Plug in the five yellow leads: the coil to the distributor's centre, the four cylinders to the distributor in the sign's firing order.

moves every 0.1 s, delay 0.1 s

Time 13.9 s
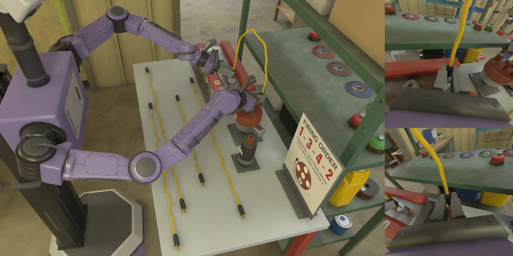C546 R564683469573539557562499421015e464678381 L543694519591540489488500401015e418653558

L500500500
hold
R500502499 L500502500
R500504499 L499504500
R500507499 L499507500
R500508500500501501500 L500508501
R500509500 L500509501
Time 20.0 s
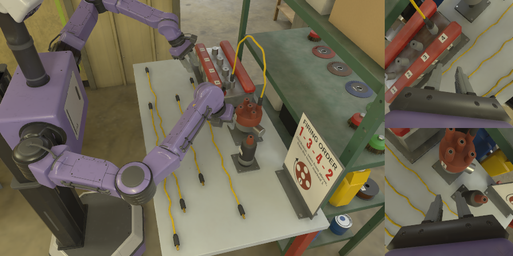C546 R529696441535590527591475467033e463662358 L499690521545589493436527428033e399633562

R475519475478487508500e501488503 L471511483516513518500
R476519475478487508500 L474516481516513518500
R476519475478488508500 L479521483516513518500
R476518476478488509500 L482525485516513518500
R477518475478488509500 L485528490516513518500
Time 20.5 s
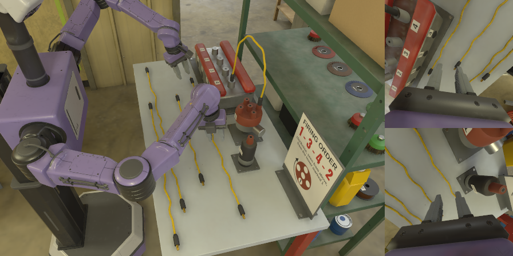C546 R520704431522597504597478490033e463656358 L488695514522597508419523447033e405625554

R478518475478488509500 L487531493516513518500
R478519475478488508500 L489532497516513517500
R478519475477488508500 L491533500516513517500
R479519475477488508500 L493533503516513517500
R481519476478488508500 L494532504515513517500
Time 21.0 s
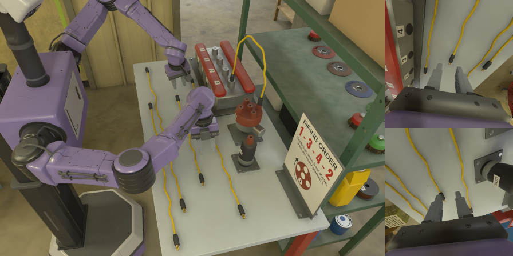C546 R511711421513597477599489511033e463651361 L484707512502596527407511466033e418621543

R485521478483491506500 L496532505512510513500
R489521481489494504500 L497529504508507509500
R493516488 L498521503
R496509493 L499512501502502502500
hold
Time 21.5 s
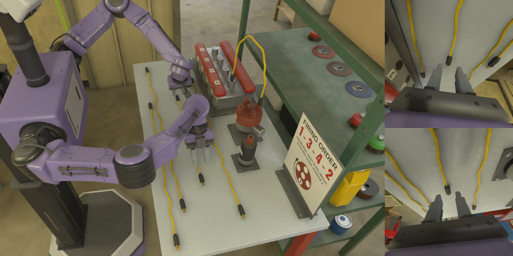C546 R507719414510592461597499522033e463650363 L482718514491591539403500477033e428624533

hold
L500500500
hold
R500501500500500500496 L500501501500500500496
R500509496 L499509504
R501518492499500501500 L498518508
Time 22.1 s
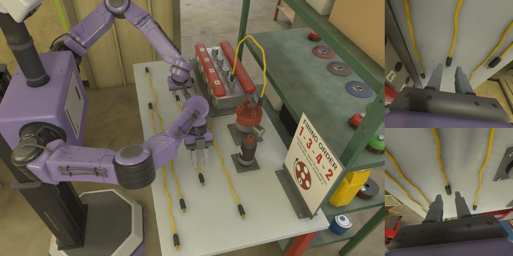C546 R506719413510591461597499523029e463650362 L482719514491591540403500478029e429625533

R501527488 L498527511
R502531486 L498530513
R502528488 L498528512
R502522490 L498521510
R501513494 L498513506
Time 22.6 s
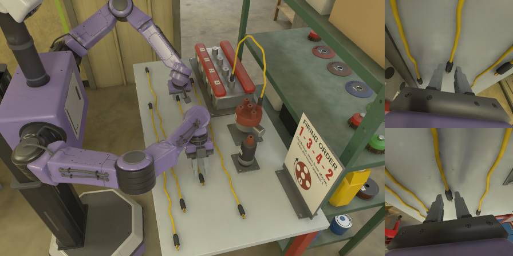C546 R507728409509591460597500522029e464654361 L482728518491591540403500478029e430629535

hold
L499503501
R500501500500500500471 L500501500500500500471
hold
L500500500
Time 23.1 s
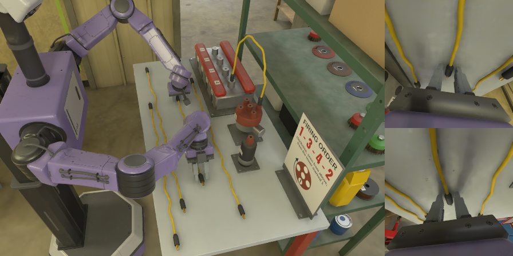C546 R507732408509591460597500523016e464656360 L481732519491591540403500478017e431631536

hold
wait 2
R500489500503501499500 L500489500498498498500
R499478500506504497500e495496484 L500478499495496495500
R499464500511507495500e491492474 L500465498492493491500
R499457500515510493500 L499457497489490487500
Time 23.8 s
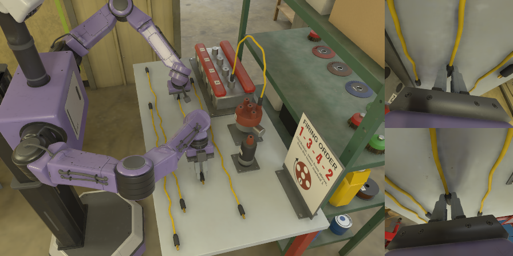C546 R507728408510592463598498520015e463655358 L482728519493593537403502475015e429630537

R500453500518512491500 L500454496487488485500
R501454501520514491500 L502454495485487484500
R502457502520514491500 L503457494485487484500
R503460502520514491500 L505460493485487484500
R504463502520514490500 L506464492485487483500
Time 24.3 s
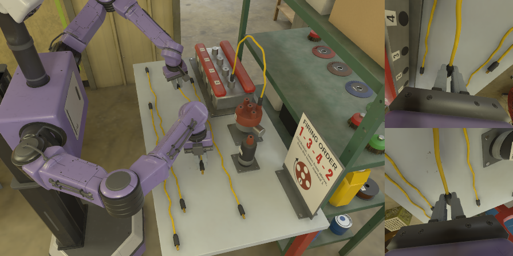C546 R507711409516597484599484502015e458653345 L482711518508598520410516459015e414625548

R504466503520514490500 L507467489485487483500
R505470504521514490500 L509470487485487483500
R506472504521514490500 L510473484485487483500
R507475504521514491500 L512475481485487483500
R508476505520513491500 L514477479485487483500
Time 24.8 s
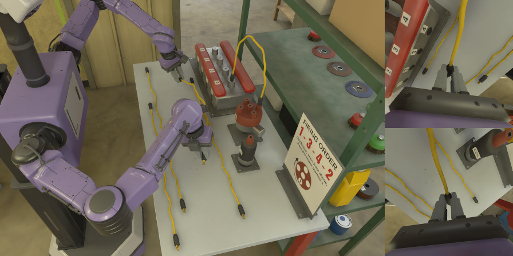C546 R509698410528596507594474477015e452654335 L485699513528596504424525440015e403627557

R508478505520513491500 L515478477485488483500
R509479506520514490500 L516479475485488483500
R510481506521514490500 L518481472485487483500
R511483507521514490500 L520482469485487483500
R514485507521514490500 L526483466485487483500
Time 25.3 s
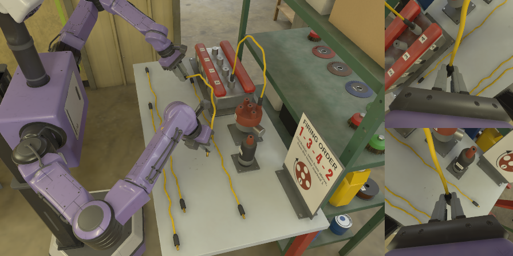C546 R513690412543587526584473453015e447658328 L492690504550586493442527423015e400630560

R518485508520514490500e493515492 L533483465484487483500e511499496
R523486509520513490500 L543483464484488483500e528496483
R527487511520513490500 L553483463485488483500e537496477
R531488512519512491500 L560484460486488484500
R532490512518512491500 L563486457487489485500
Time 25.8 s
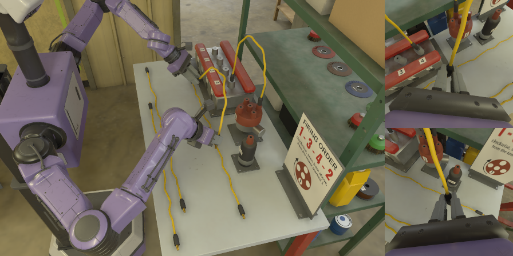C546 R521684416559571538570478432015e444663326 L507684491569571488462521410015e408629555

R533491511517511492500 L565488455487490485500
R534492511516511492500e509517511 L565489455488490485500
R536493513517511492500e511518514 L565490457488489485500
R538495514517512491500 L566492460487489484500
R541499517517512491500 L564497468487489484500
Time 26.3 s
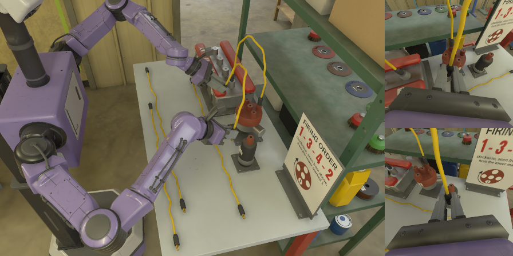C546 R534681421572555543557489418015e448668329 L532679474583554489479511403015e427630540

R543504519516511492500 L561503477488490485500
R539511519512508494500 L551510486491492489500
R532516517507505496500 L539516493
R520513511 L524513497
R510509506
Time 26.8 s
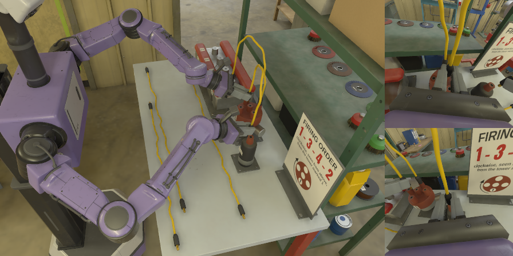C546 R549684428581542542546500411015e453675338 L553682466591540492491500400015e440641525

L504503500
hold
hold
hold
hold
R500502500 L500503500
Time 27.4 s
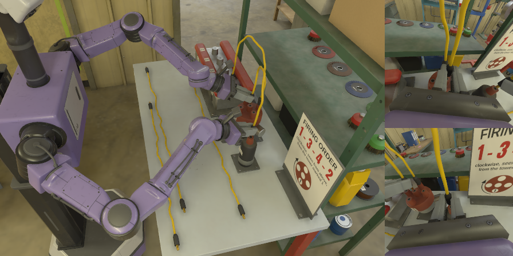C546 R551686429581541542546500411015e455676341 L555683466592539492492500400015e442643523

R500505500 L500505500
R500508500 L500508500
R500509500 L500509500
R500510500 L500510500
R500510500 L500510500
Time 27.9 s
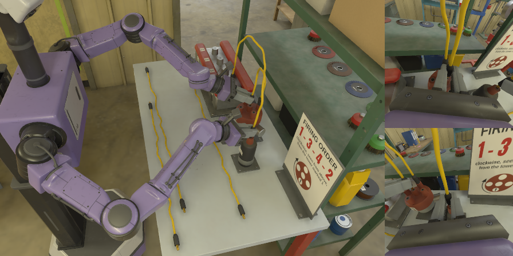C546 R551688429581541542546500411015e454677341 L555685466592539492492500400015e442644523

R500509500500500501500
R501507500 L501506501500500501500
hold
hold
hold
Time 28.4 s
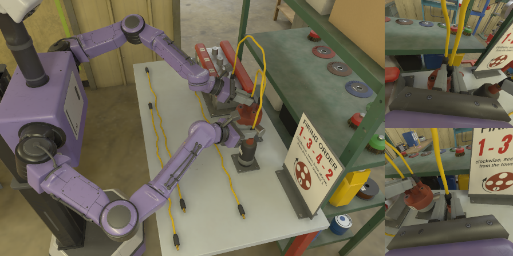C546 R550689428582540542546500411015e454678341 L555687466592538492491500400015e442646523

R502512500 L501511501500500502500
R502517500499500503500 L502516501500500503500
R503520500499500504500 L502520501500500504500
R503519501 L503520501500500505500
R503521501498500505500 L503521501
R504523501498500506500 L504522501500500506500
